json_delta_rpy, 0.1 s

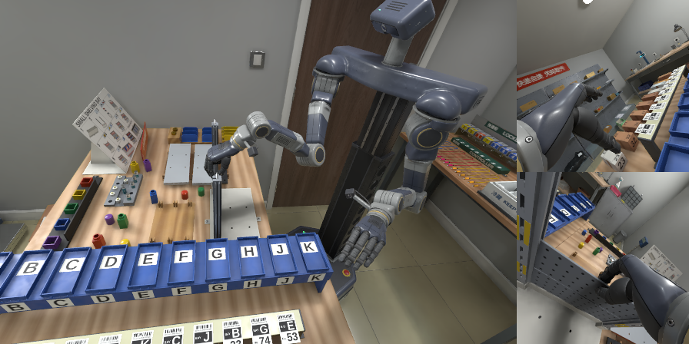R 619 -171 1045, 10 -6 -99, 89 -44 11, 0, tips 16 41 124, 23 54 126, 9 54 125, -9 41 58, -20 37 57. L 516 311 1070, 73 15 -67, -65 -18 -74, 96, tips 15 12 123, 21 -106 124, 4 -106 125, -13 -107 122, -28 -104 102. Base. Camera 958 439 1610, -52 -60 -61, -80 60 10

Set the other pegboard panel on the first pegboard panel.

{"right": {"thumb": {"thumb_x": -0.5, "thumb_y": -8.6, "thumb_z": 2.5}, "index": {"index_x": 0.6, "index_y": 4.1, "index_z": 1.1}, "middle": {"middle_x": 0.9, "middle_y": 4.1, "middle_z": 1.5}}}
